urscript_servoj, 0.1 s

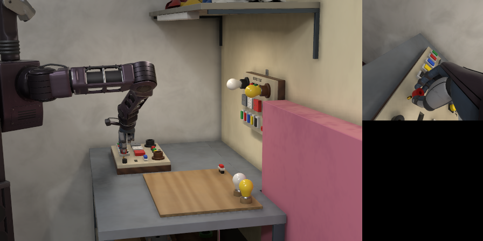R joints 96 40 -126 108 62 -23 32, 477 -47 80, 0 0 -100, 58 81 0, 11, tips 13 25 105, 21 48 106, 5 50 105, -9 35 47, -18 35 43. Torso joints 712. Base. Camera -833 -1565 564, 72 67 -18, 68 -74 -2
servoj([1.6789, 0.6899, -2.1913, 1.8923, 1.0843, -0.4087, 0.5653])
rq_move(220)
set_thumb([0.013, 0.025, 0.105])
set_index([0.021, 0.048, 0.106])
set_middle([0.005, 0.050, 0.105])
set_ring([-0.009, 0.035, 0.047])
set_little([-0.018, 0.035, 0.043])
set_torso([0.712])
set_base([0.000, 0.000, 0.0000])

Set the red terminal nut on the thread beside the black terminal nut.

servoj([1.6705, 0.6941, -2.1865, 1.8933, 1.0739, -0.4111, 0.5686])
rq_move(255)
set_thumb([0.015, 0.037, 0.102])
set_index([0.019, 0.042, 0.103])
set_middle([0.005, 0.045, 0.103])
set_little([-0.018, 0.034, 0.043])
set_base([0.000, 0.000, -0.0002])
